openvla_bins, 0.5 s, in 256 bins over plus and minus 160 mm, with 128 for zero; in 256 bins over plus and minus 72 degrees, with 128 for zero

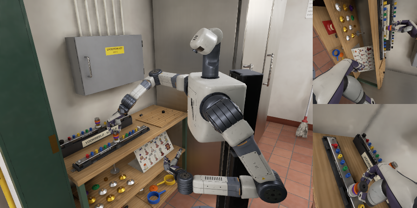R -262 174 1186, 4 94 34, -99 1 10, 23, tips 16 26 124, 23 65 125, 6 64 125, -10 43 55, -22 42 51. L 90 276 1014, 22 -57 79, 63 -53 -56, 96, tips 15 12 123, 21 -106 124, 4 -106 125, -13 -107 122, -28 -104 102. Base. Camera 662, -4 -94 -34

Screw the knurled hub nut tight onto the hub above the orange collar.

128 128 128 130 181 147 23 128 130 127 128 128 128 128 128 128 128 128 128 128 128 128 128 128 128 128 128 128 255 128 128 128 128 128 128 128 128 128 128 128 128 128 128 128 128 128 128
